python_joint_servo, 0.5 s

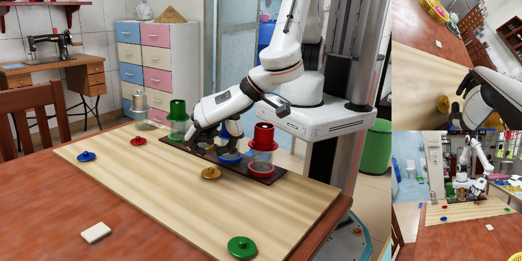R joints -39 21 115 -75 60 81, 551 200 821, -4 -27 -96, 93 -37 6, 10, tips 24 44 155, 25 89 157, 9 62 105, -14 57 94, -30 56 84. Torso joints 434. Camera 902 832 1189, -41 -83 -38, -90 44 -1
arm.servo_j([-0.678, 0.367, 2.012, -1.304, 1.054, 1.417])
arm.gripper.move(0.010)
arm.move_thumb(0.024, 0.044, 0.155)
arm.move_index(0.025, 0.089, 0.157)
arm.move_middle(0.009, 0.062, 0.105)
arm.move_ring(-0.014, 0.057, 0.094)
arm.move_little(-0.030, 0.056, 0.084)
torso.move(0.434)

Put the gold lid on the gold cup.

arm.servo_j([-0.689, 0.443, 2.003, -1.355, 1.045, 1.492])
arm.move_ring(-0.014, 0.057, 0.093)
